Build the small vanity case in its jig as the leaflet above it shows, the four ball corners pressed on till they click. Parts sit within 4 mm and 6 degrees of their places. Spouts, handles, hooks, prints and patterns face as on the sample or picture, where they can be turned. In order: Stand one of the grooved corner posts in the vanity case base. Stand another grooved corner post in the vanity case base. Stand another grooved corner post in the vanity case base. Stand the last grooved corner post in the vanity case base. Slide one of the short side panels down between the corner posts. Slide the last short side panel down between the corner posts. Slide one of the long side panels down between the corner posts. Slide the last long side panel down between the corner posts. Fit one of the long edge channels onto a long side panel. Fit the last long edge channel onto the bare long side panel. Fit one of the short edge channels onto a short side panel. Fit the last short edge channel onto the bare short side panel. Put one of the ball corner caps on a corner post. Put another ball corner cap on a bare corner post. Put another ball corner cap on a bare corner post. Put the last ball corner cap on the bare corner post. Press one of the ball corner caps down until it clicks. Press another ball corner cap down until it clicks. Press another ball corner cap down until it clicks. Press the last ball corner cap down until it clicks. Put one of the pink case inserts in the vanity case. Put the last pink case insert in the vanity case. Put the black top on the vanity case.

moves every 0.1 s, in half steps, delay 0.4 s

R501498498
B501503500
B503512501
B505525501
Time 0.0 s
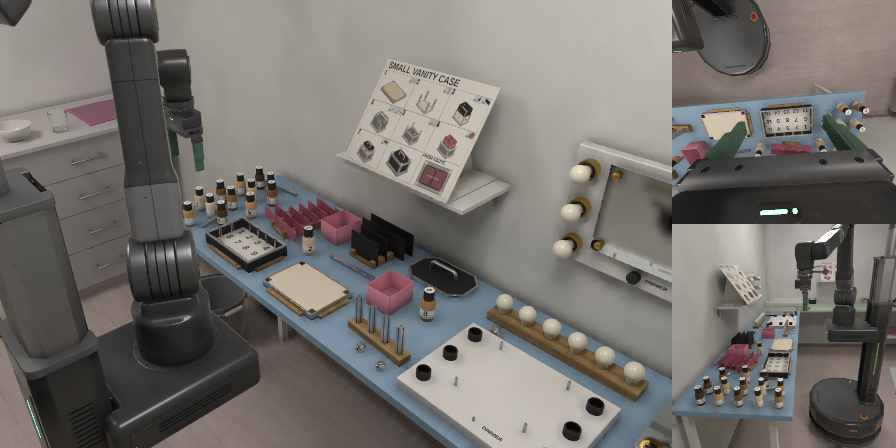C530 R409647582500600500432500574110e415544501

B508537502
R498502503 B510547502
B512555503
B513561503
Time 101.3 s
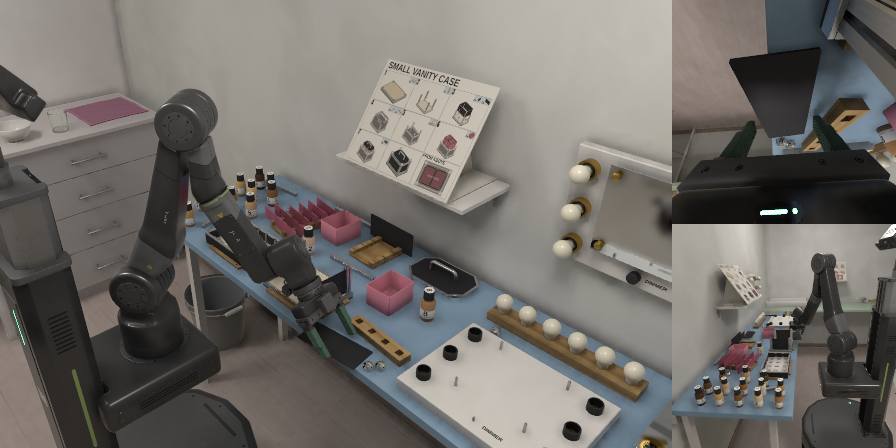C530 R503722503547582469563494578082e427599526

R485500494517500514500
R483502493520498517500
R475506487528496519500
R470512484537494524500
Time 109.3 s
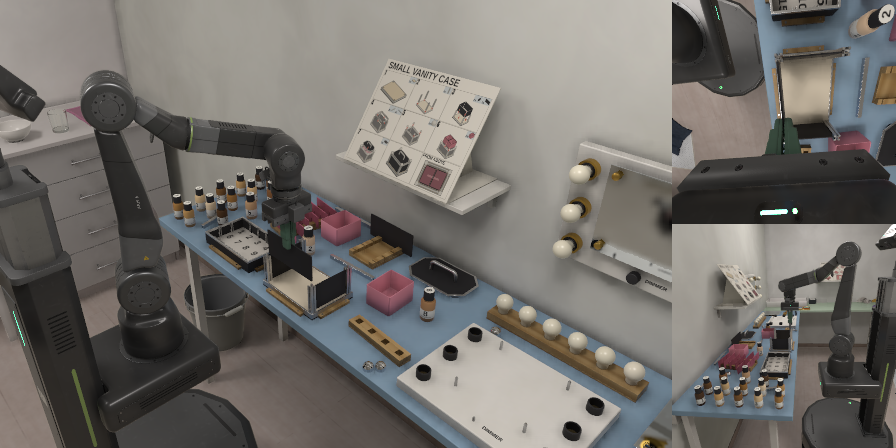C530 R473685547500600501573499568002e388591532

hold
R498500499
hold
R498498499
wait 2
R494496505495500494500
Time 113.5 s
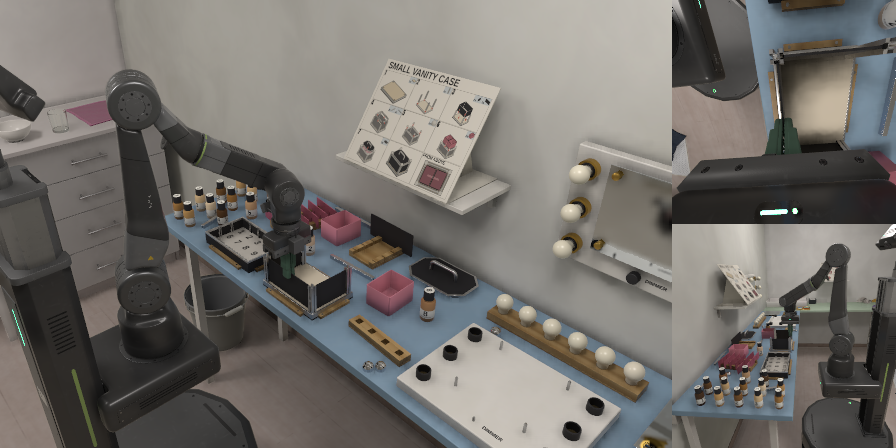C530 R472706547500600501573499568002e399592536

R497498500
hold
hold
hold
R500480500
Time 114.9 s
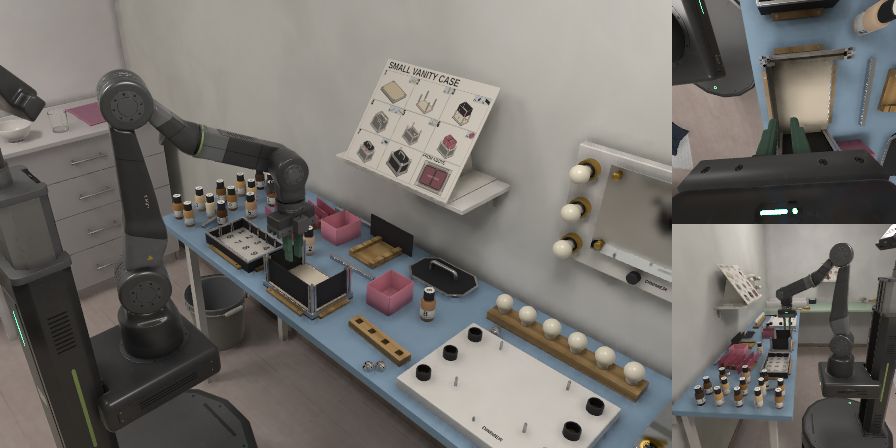C530 R475696551502600498573500568018e396591535

R573492573457502460500
R570490571459502461500
R567492571467502467500
R566494570476500476500
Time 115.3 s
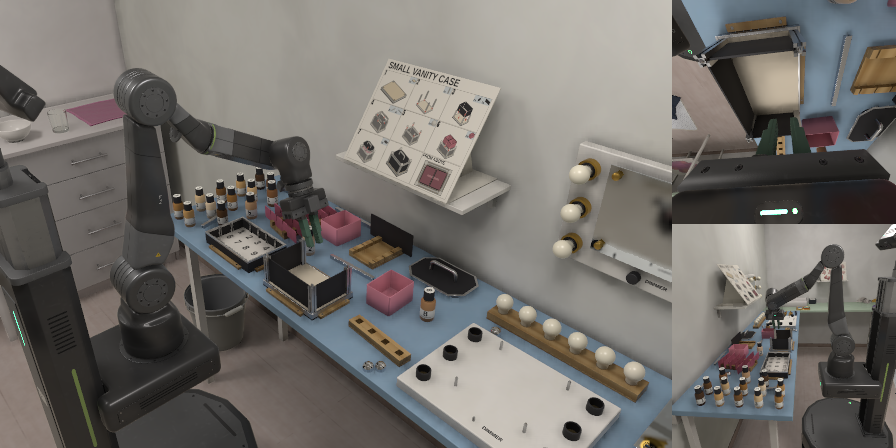C530 R490693565528590467575501566018e405593546

R565496575486500488500
R566498580
R568498584
R568500584
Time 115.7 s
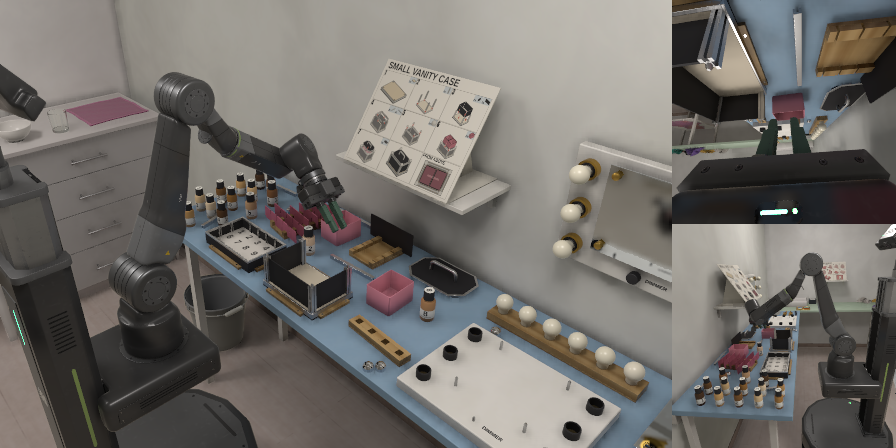C530 R505692580548567443576500565018e419601566

R562514575
R556528563
R539534542
R521530522
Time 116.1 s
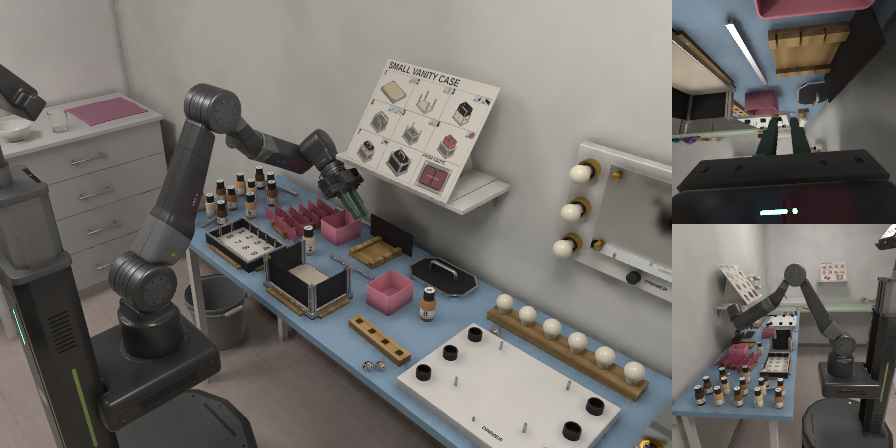C530 R520691598551561439577500564018e430612580

R507516507
hold
hold
hold
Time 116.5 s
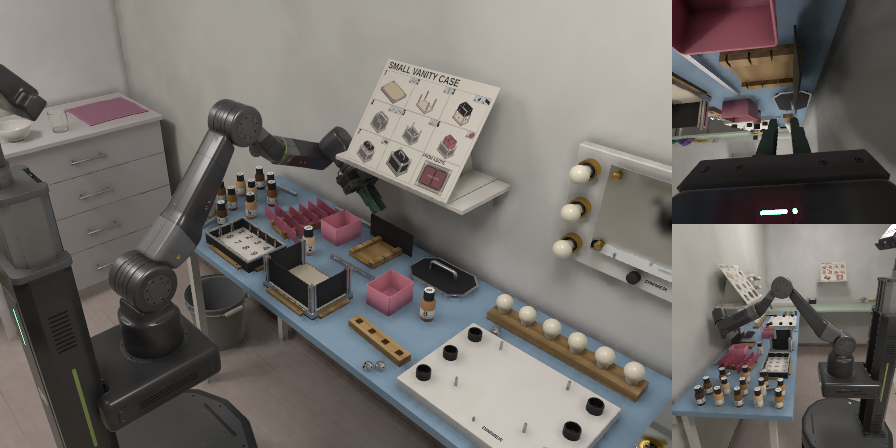C530 R532696611551561439577501564018e440625591

hold
hold
R500498497
hold
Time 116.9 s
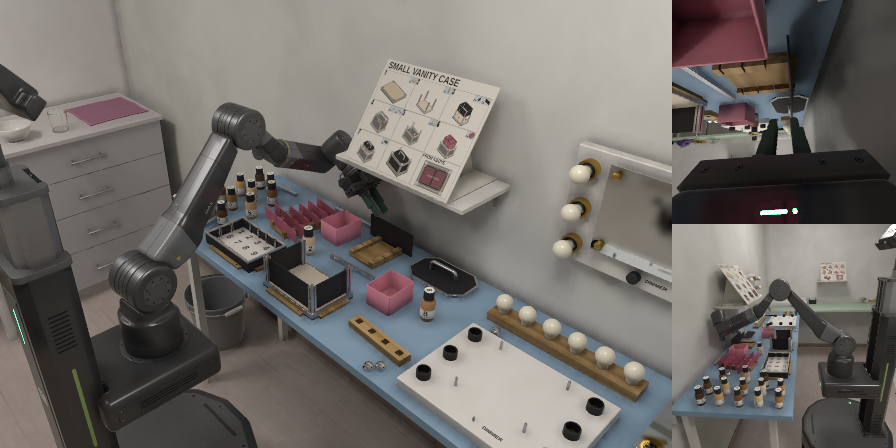C530 R533698612551561439576500565018e441627592

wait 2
R506506502
R514512505498498499500
R517514504
R515514503
R509520501
R503530500
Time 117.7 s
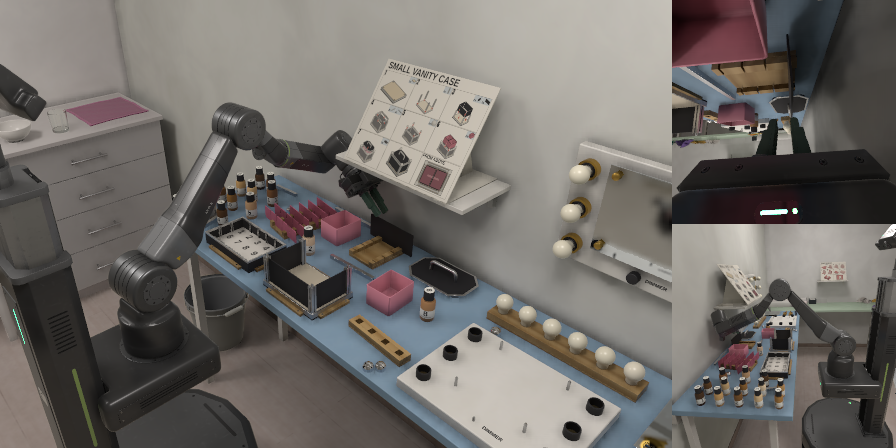C530 R533699612551561439576500565018e441627592

R498532499
R498528499
R498518499
hold
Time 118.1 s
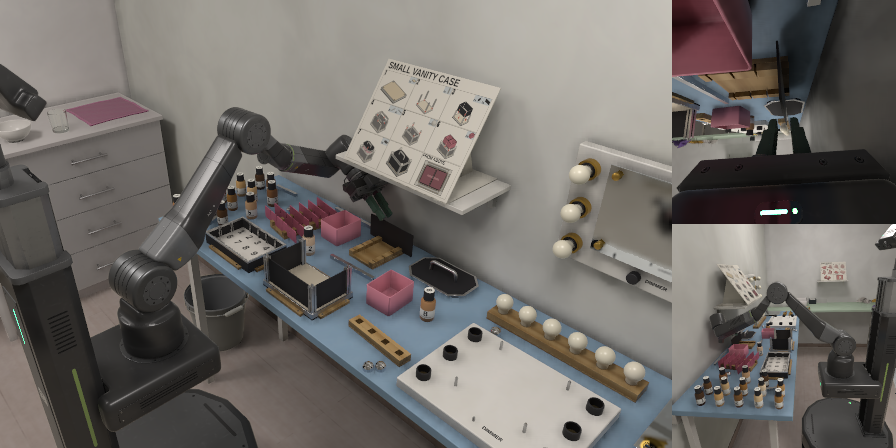C530 R536703613552560439576500565018e444631594

hold
hold
R498498499501500498482
hold
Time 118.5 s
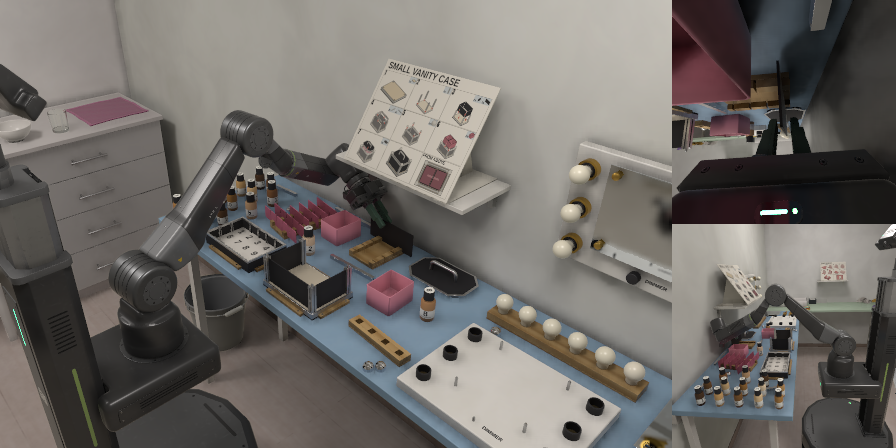C530 R536709613552560439576500565018e445633595

hold
hold
hold
hold
hold
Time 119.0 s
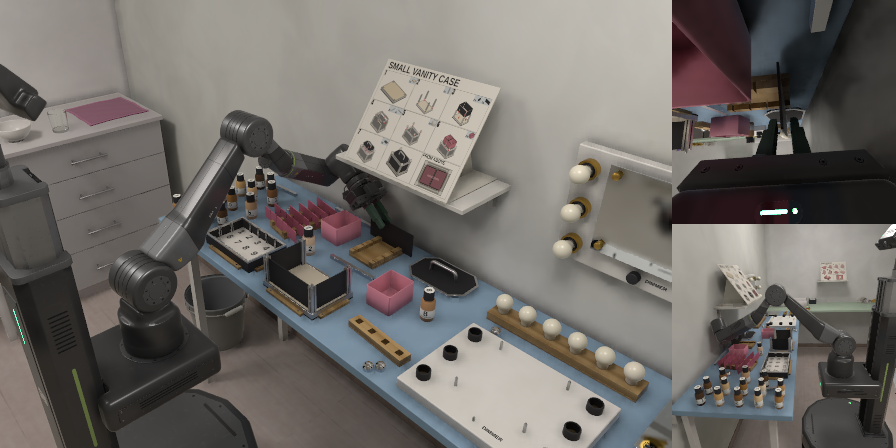C530 R536709613553560440576500565018e445633595

hold
R500482497
R497464498
R488452496
R474450492
R454442485
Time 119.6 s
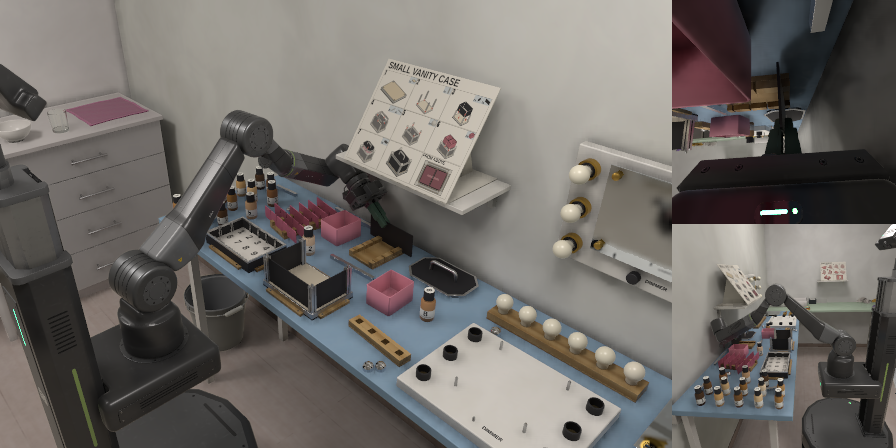C530 R536709613553560440576500565002e445633595

R436434480
R424430479
R420434481
R415440485
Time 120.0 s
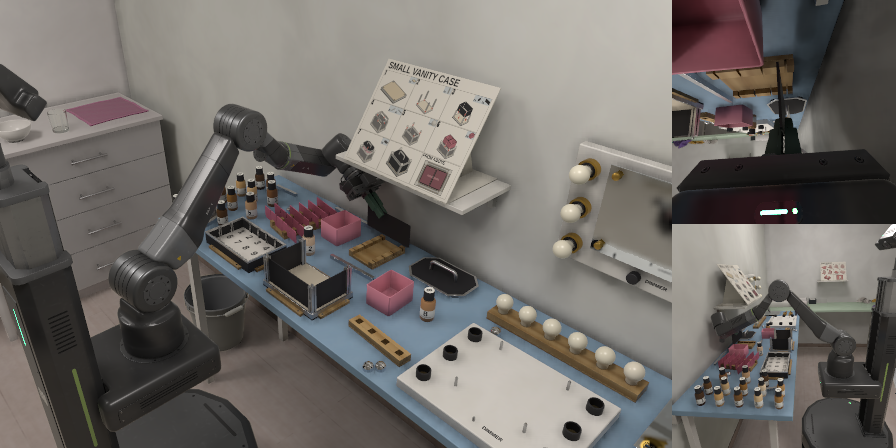C530 R533699612553560440576500565002e441628592

R412448483
R414462462
R422476441499500502500
R427488427500498500500
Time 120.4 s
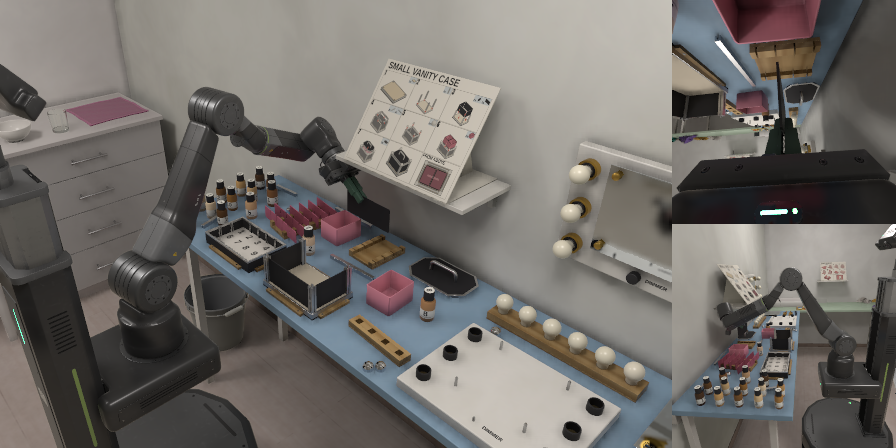C530 R517685608553560440575499566002e429615585

R430496422500498500500
R450502411500498500500
R473506403500498500500
R490514405
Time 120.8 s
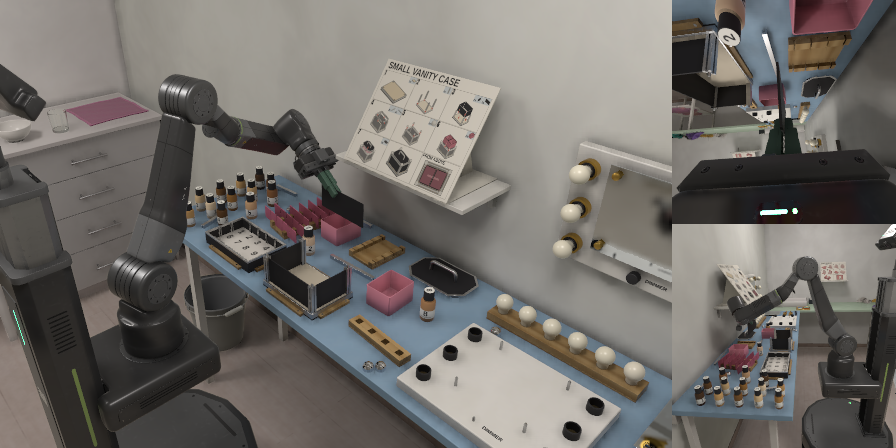C530 R501678601553560440575500566002e417604575

R498520416500498500500
R500526441
R498526467
R500516490
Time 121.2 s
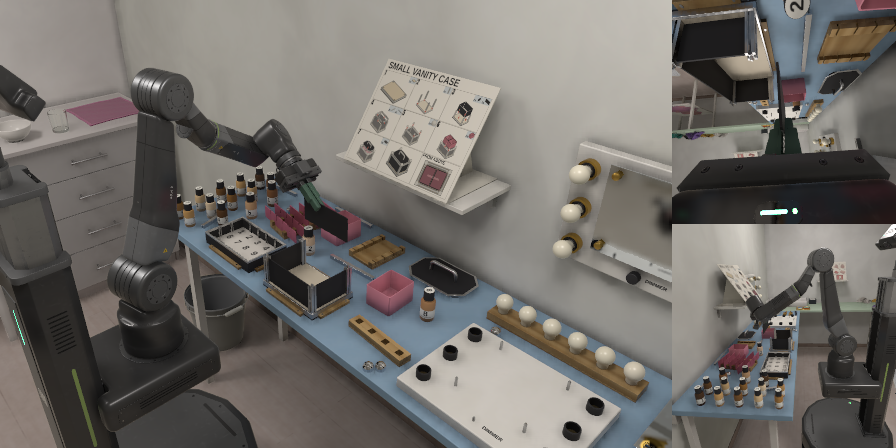C530 R490679581555560441574499568002e407597560

hold
hold
R498498499
R498498499498500499500
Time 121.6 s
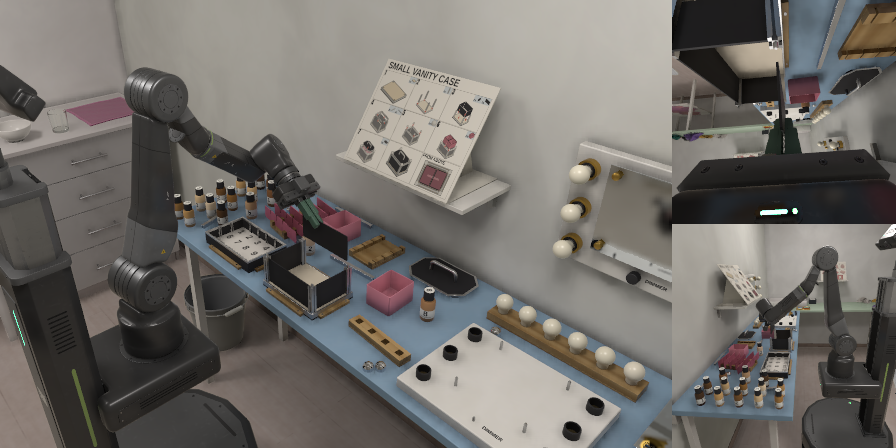C530 R490685570555560442573499568002e406595554

R495496504493500493500
R492496509488500489500
R493504507
R496512502
R500514500
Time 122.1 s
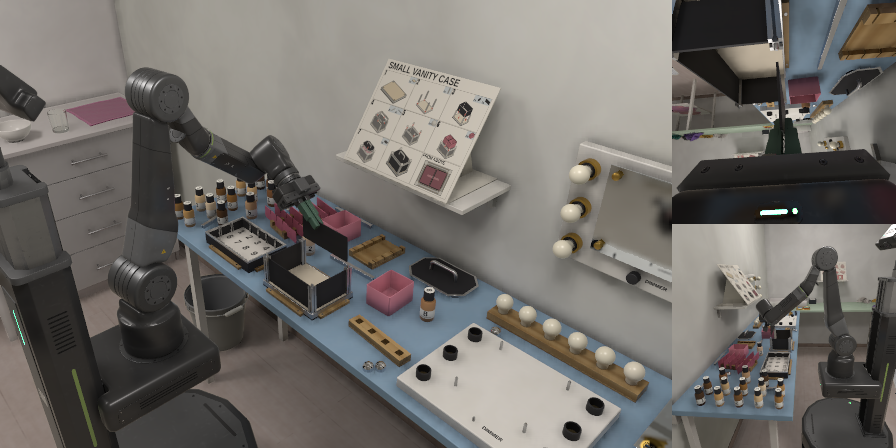C530 R490685570555559441573499568002e406595554

R500512500
R497508500
R497504500
R498504499503500502500
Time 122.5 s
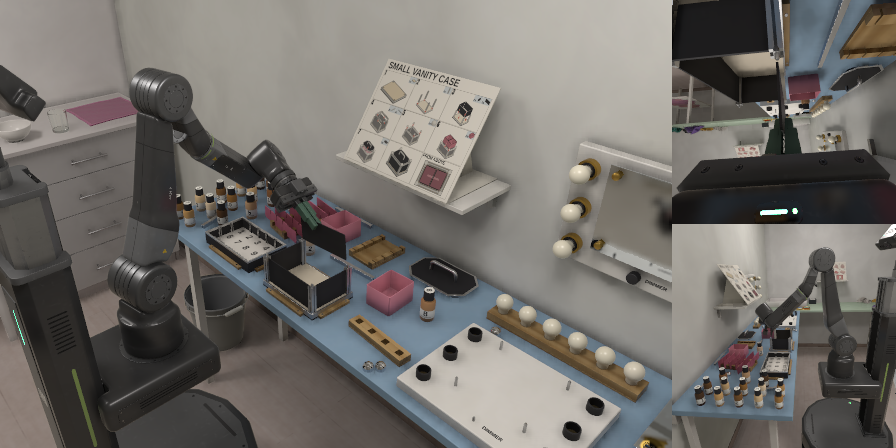C530 R489686571558554438573500568002e407596557

R501506498507500505500
R502506497507500507500
R502506497
R501506496503500502500
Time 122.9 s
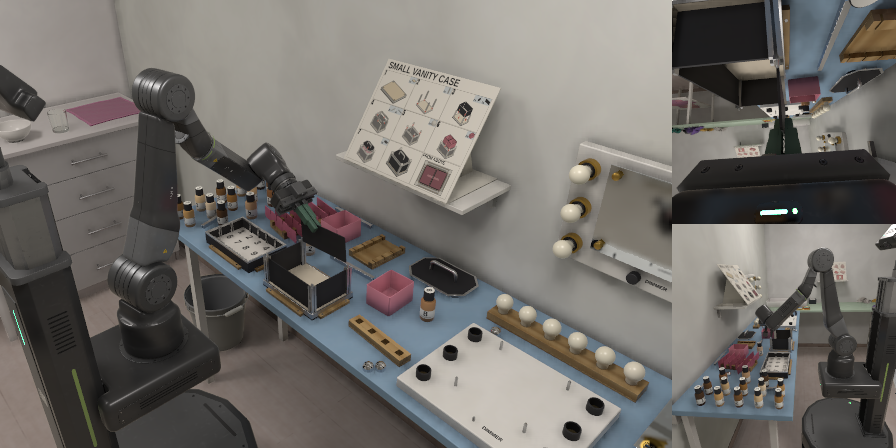C530 R489688572558554439573500568002e408596559

R501508496503500502500
hold
hold
hold
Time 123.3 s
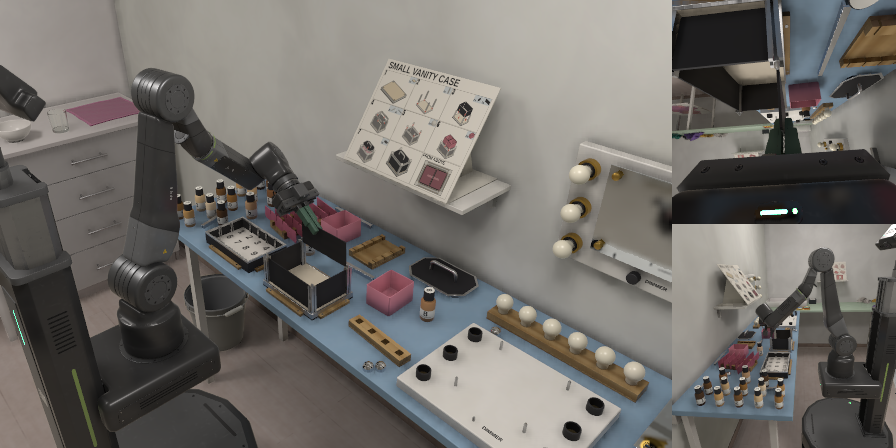C530 R489689571556558441573500568002e408596557

R500516500
R500534500
R500546497
R500550497
R500548497
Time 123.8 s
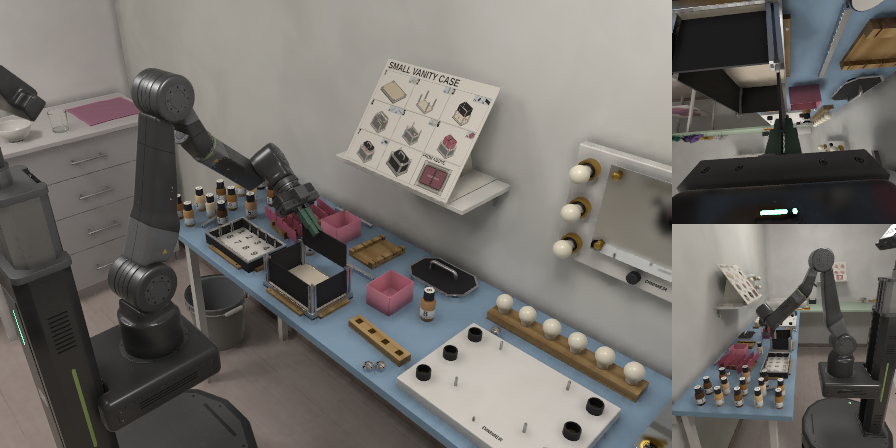C530 R490690571555560441573500568002e408596557

R498540499
R498530499
R498520499
R498510499502500501500
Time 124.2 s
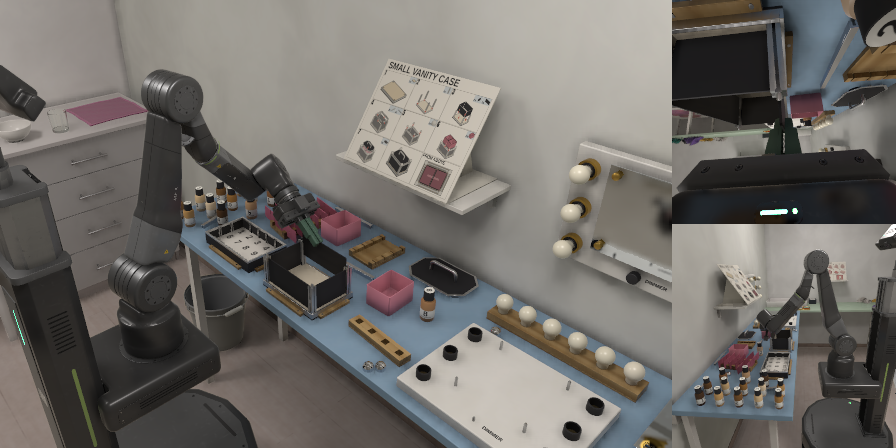C530 R490698570555559441573500568002e413598562

hold
hold
R498496499
R497484498
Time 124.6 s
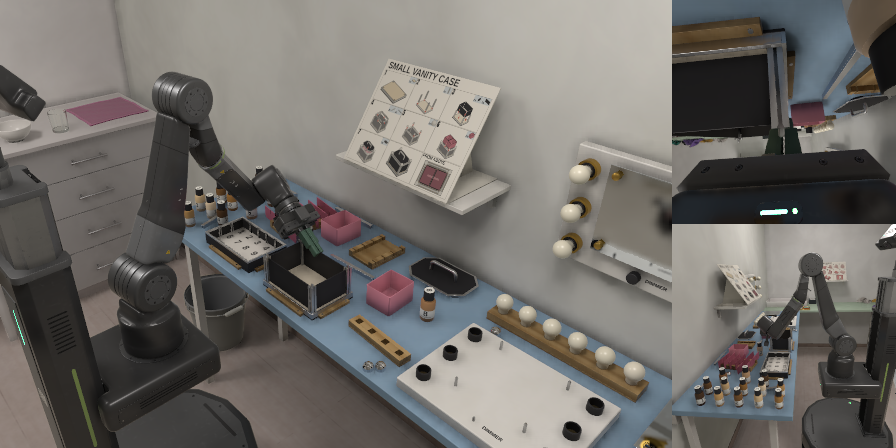C530 R490705570555559441573499568002e416601566

R498476496
R498478496
R500488500
R500494503
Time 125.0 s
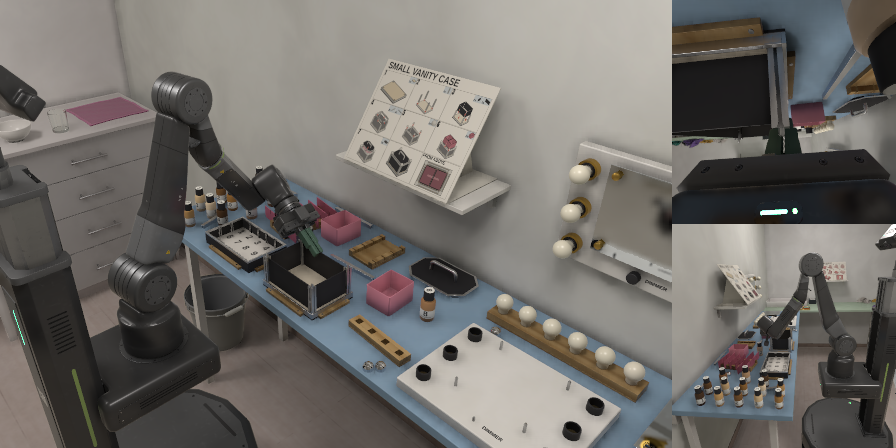C530 R490705570555560441573500568002e416601566

hold
R502502501
R500512500
R498520499
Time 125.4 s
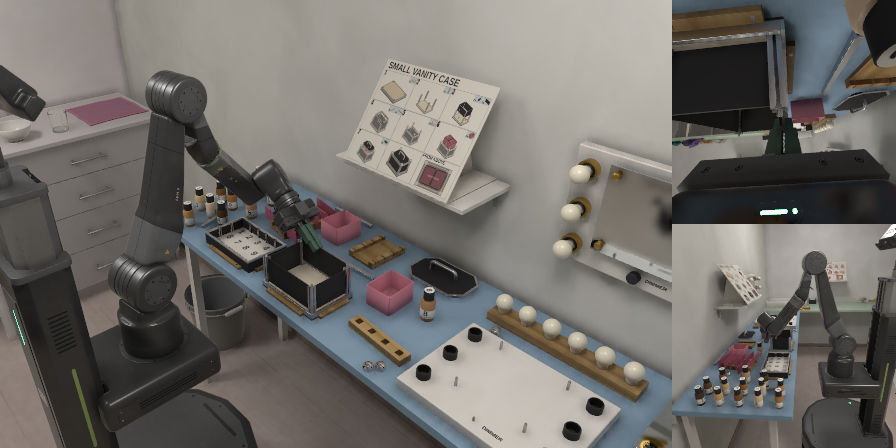C530 R490702570555560442573500568002e413599563

R498522499
R498520499
hold
hold
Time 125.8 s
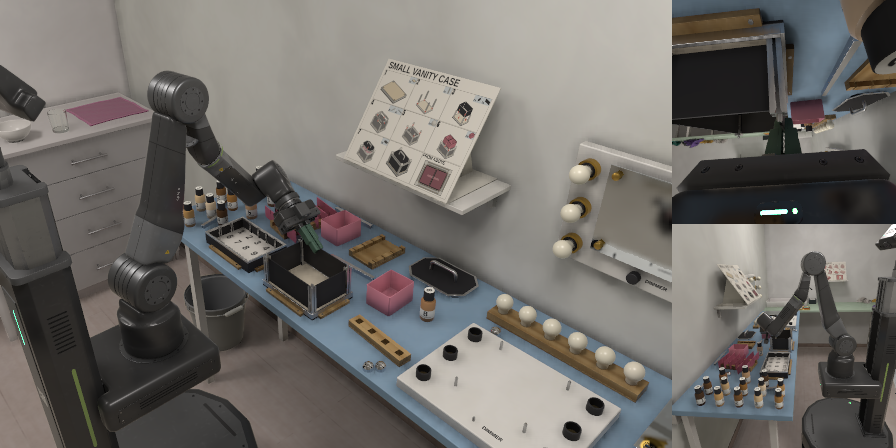C530 R490703570555560441573500568002e414599564

hold
R498496496
R496484495
R496476495
R497478498
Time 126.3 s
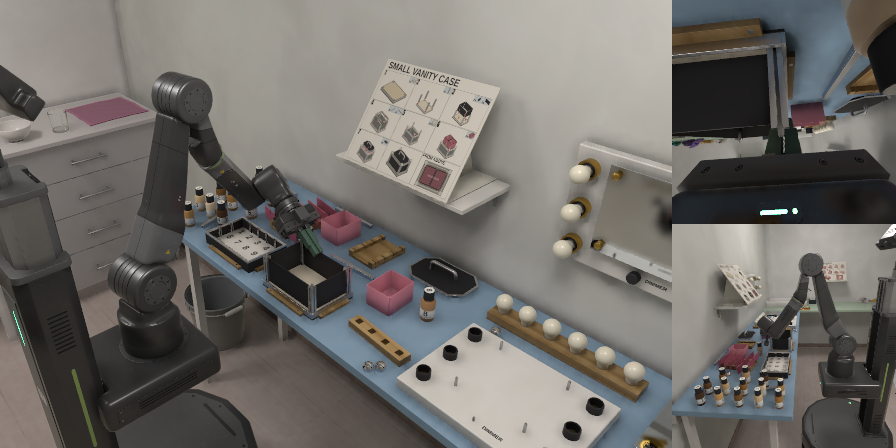C530 R490706570555559441573499568002e416601566

R498488499
R500494500
R502498501
R503498502
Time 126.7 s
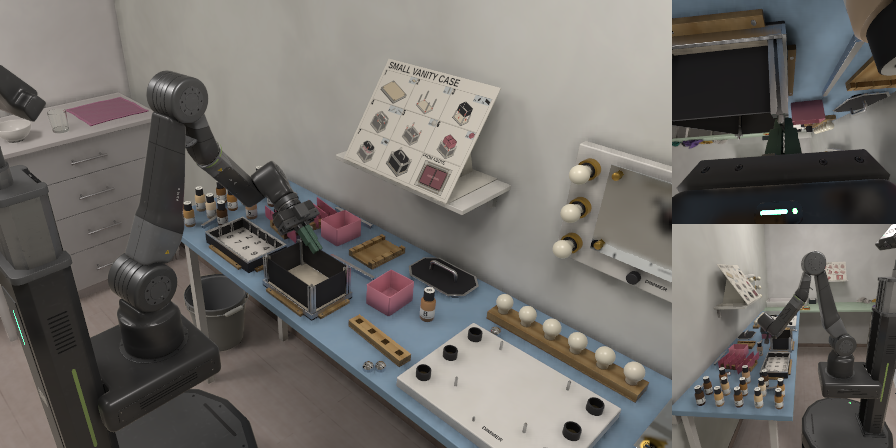C530 R489703570555560442573499568002e414599564

hold
R503498502
R503500502
R503502502
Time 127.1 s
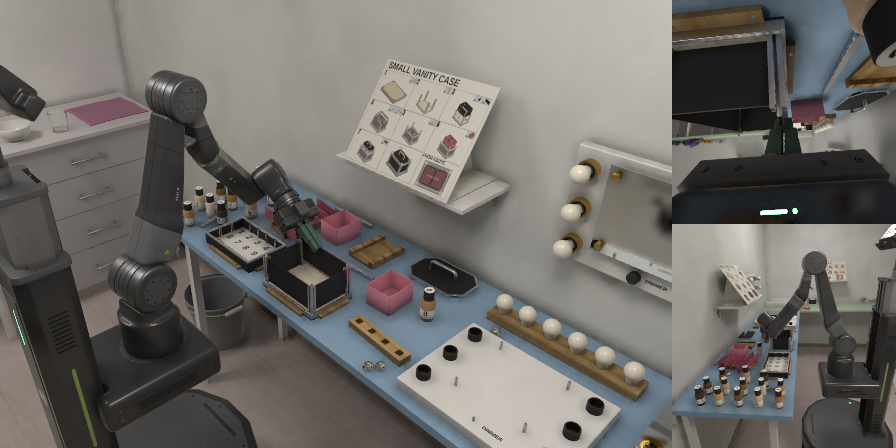C530 R490702570555560442573500568002e413599563

R500512500
R497522498
R497524498
R497520498
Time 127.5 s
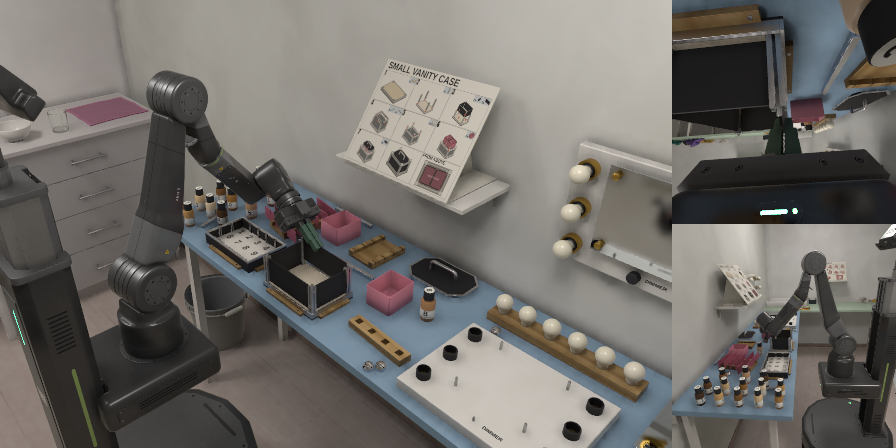C530 R490702571554560441574500568002e414599564

hold
hold
hold
R498504499502500501516
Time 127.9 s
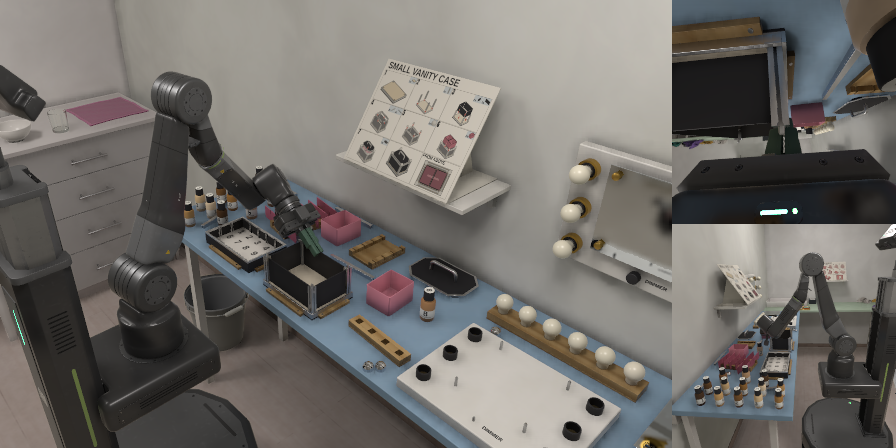C530 R490706570555559441573499568002e416600565

R498500499
hold
R498498499
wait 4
R498480499
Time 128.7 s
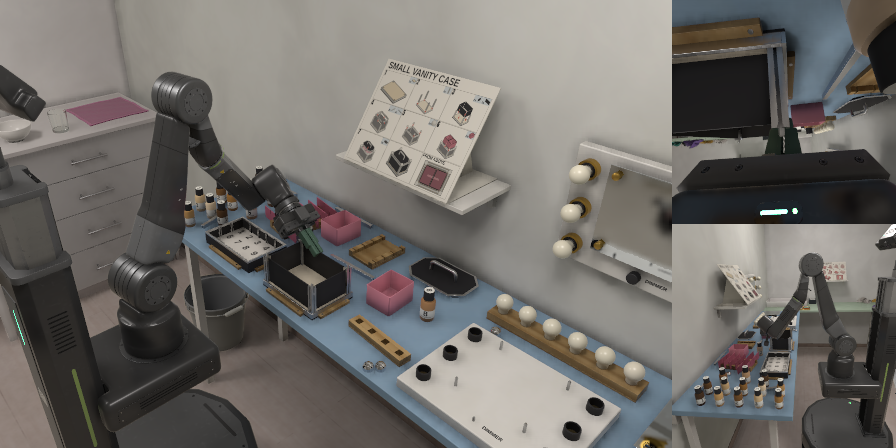C530 R490706570555559441573499568002e416600566

R500460497502500501500
R501454491507500507500
R503462482514500515500
R502478470526500525500
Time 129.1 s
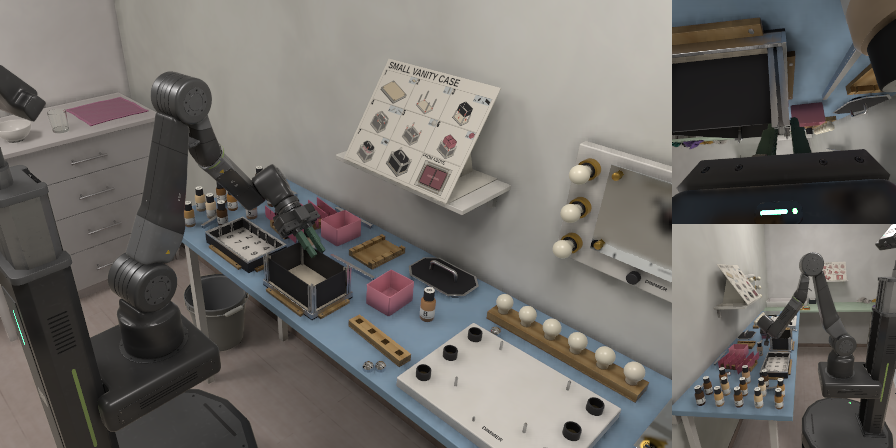C530 R490705570555560442573499568018e415600565

R504492459536500535500
R504500456543500540500
R504498459541500539500
R505496469533500530500
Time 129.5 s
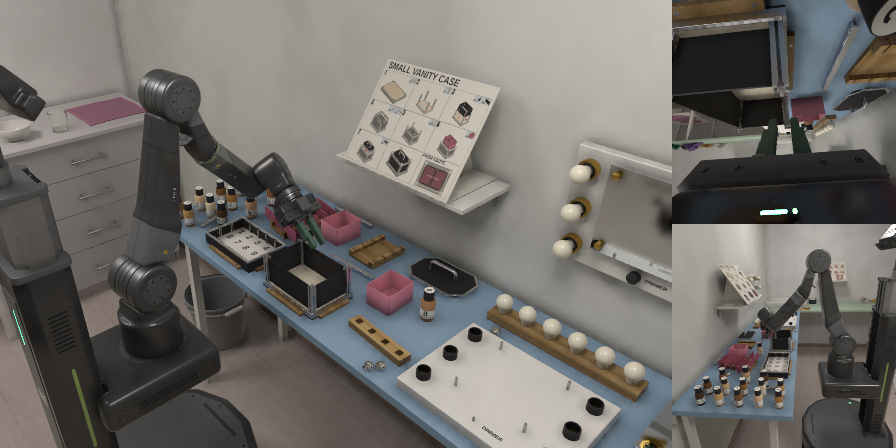C530 R490698569553564444573500568018e410597557

R502498480522500520500
R500498490512500511500
hold
hold
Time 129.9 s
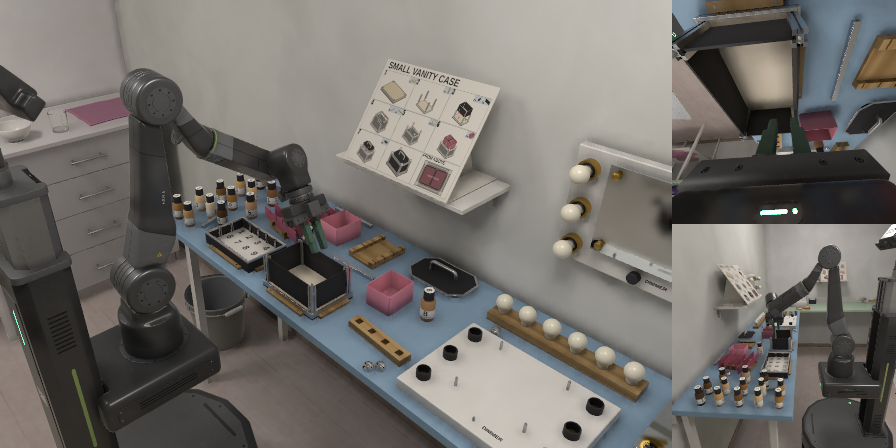C530 R491696560530590468573500568018e405593545

hold
hold
hold
R498502499499500502500
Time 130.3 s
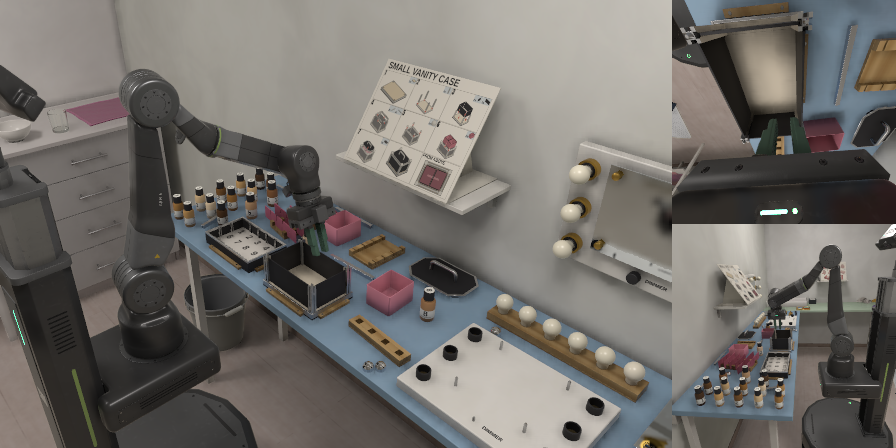C530 R491696557521595478573499568018e405593542

hold
hold
hold
R497500500500500500482
hold
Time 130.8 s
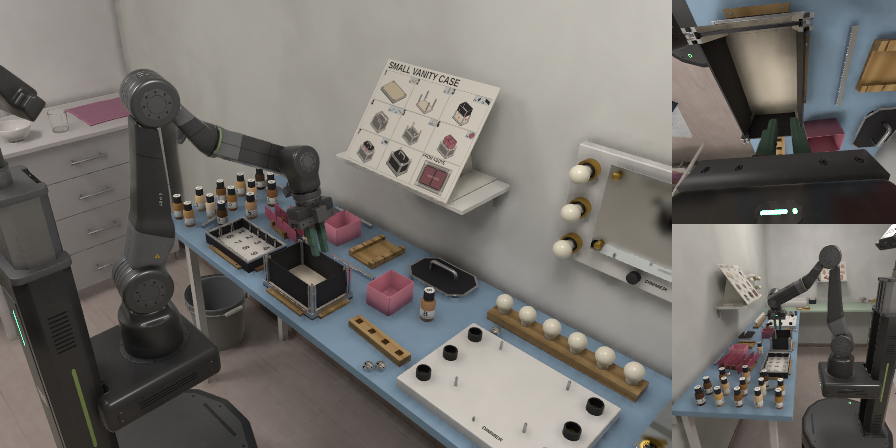C530 R491696557521595478573500568018e406593542

R500498500
hold
hold
hold
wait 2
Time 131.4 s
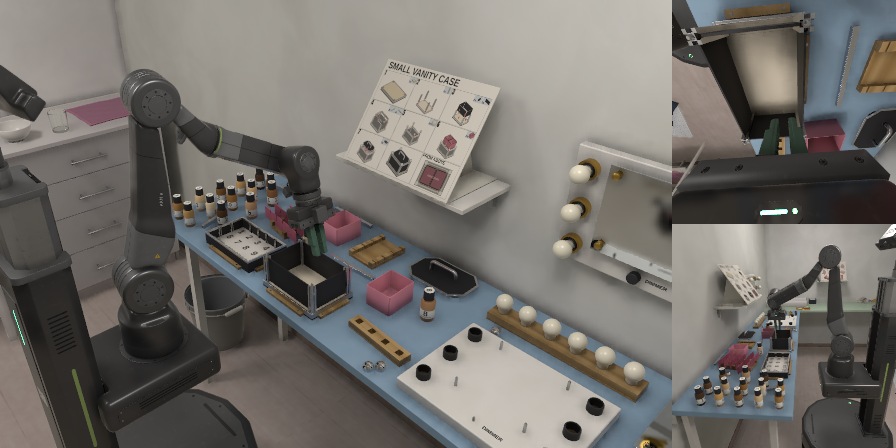C530 R491696557521595477573500568002e406593543

R508492513498500499523
R521484526
R539486549500498497500
R552498565498494496500
R557526569496494495500
R553554561498496496500
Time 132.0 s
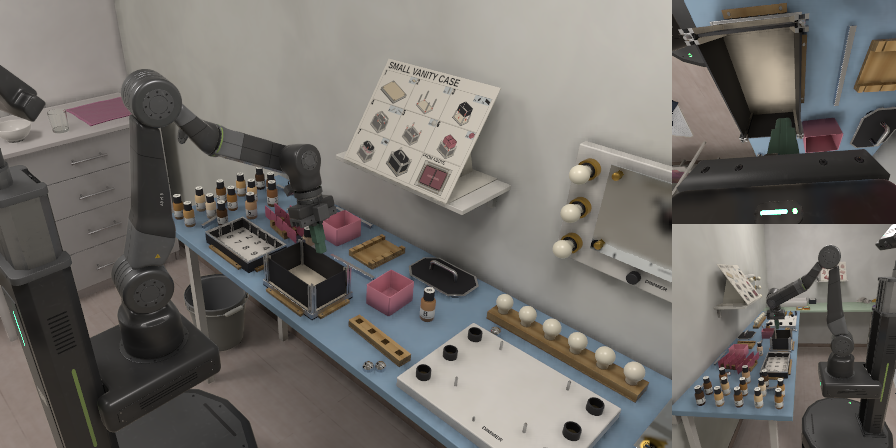C530 R493695559521595477573501568000e406593543

R540572545
R525576530500498500500
R515564517
R507544507
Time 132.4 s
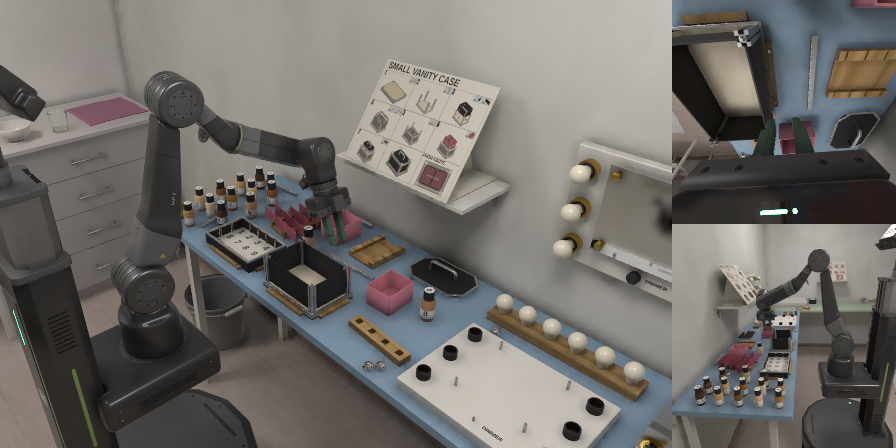C530 R502696570524594476571500570023e415596551

R502520501
hold
hold
hold
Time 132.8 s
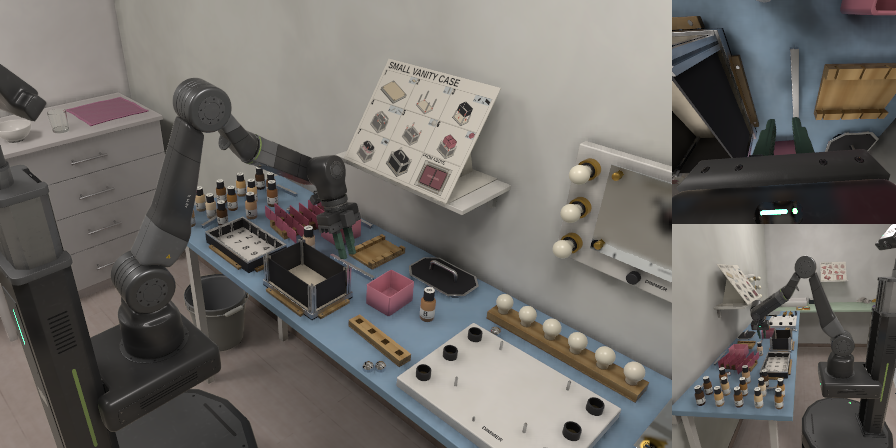C530 R509713578524594475571501571023e427603561

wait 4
R504510508
R511522515
R516526516
R512522514
R507522507
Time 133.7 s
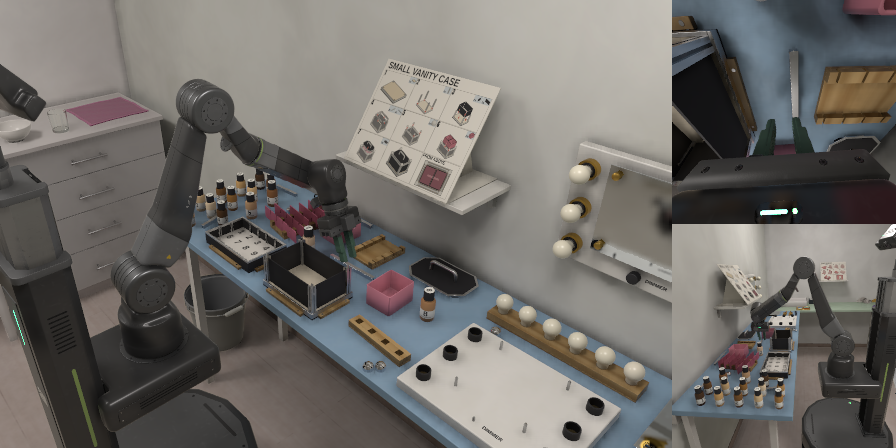C530 R509714578524594476571500571023e429604562

R502520504
R498520499
R498516499
R498508499
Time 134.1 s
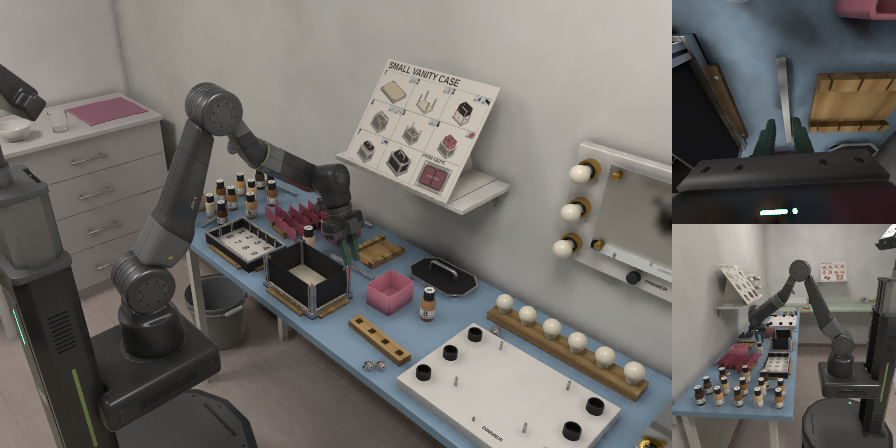C530 R512719581524594476571500571023e433607565

R498502499
hold
hold
R498498499500500500477
